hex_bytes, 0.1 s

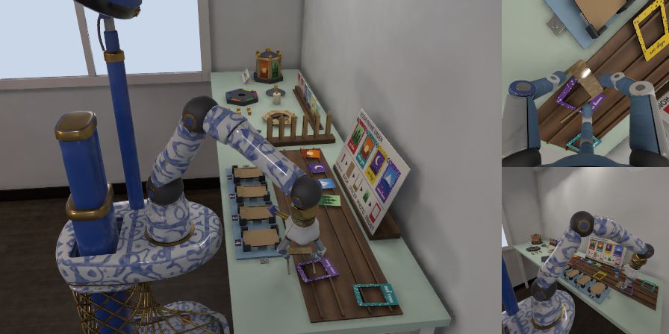R 133 822 919, 3 95 31, 90 -16 41, 61, tips 0 -41 147, 28 16 145, -34 24 147. Base. Camera 895, 0 52 85, 100 0 0

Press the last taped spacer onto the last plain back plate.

8F27D883D8A38555C8AD4800800800800800800800800800800800800
